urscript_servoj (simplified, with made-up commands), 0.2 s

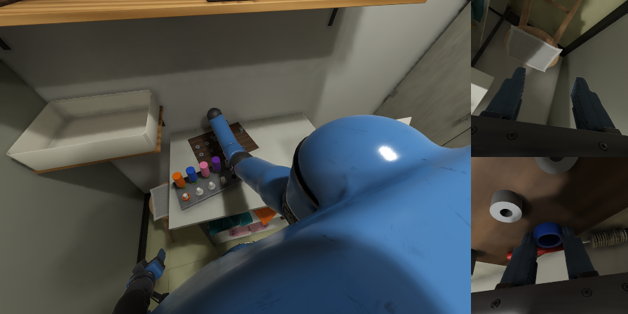R joints 14 43 54 -17 -73 37, 728 -446 827, 33 -38 -87, 76 65 0, 34. L joints -12 -38 140 0 -67 14, 326 163 796, 56 -12 -82, 1 99 -14, 58. Torso joints 594. Base. Head -38 52. Camera 89 -46 1512, 48 -38 -79, -62 -78 0
right: servoj([0.2484, 0.7484, 0.9489, -0.3048, -1.2702, 0.6372])
right: rq_move(162)
left: servoj([-0.2065, -0.6646, 2.4445, 0.0047, -1.1691, 0.2393])
left: rq_move(98)
set_torso([0.594])
set_base([0.000, 0.000, 0.0000])
set_head([-0.6685, 0.9134])

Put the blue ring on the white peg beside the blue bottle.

right: servoj([0.2483, 0.7488, 0.9505, -0.3046, -1.2723, 0.6365])
right: rq_move(179)
set_base([0.000, 0.000, -0.0001])
